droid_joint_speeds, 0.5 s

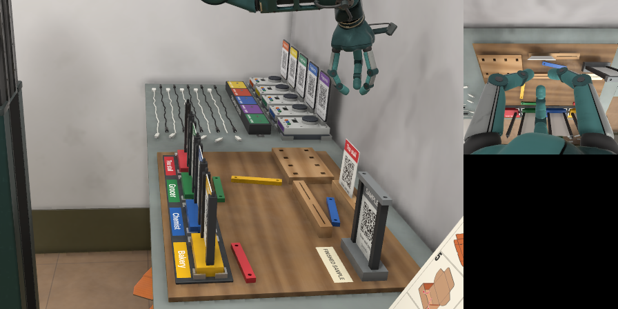R joints 15 58 40 42 -78 100, 708 -91 301, 18 0 -98, -50 -86 -9, 29, tips 0 -22 153, 20 12 153, -19 11 153. Torso joints 841. Base. Camera 202 -1348 633, 16 92 -36, 99 -16 5

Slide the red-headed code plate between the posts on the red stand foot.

[-0.01, 0.19, -0.39, 0.03, 0.16, -0.14, 0.81, 0.000, 0.000, 0.000, 0.000, 0.000, 0.000, 0.000, 0.000, 0.000, 0.000, 0.000, 0.000, 0.000]
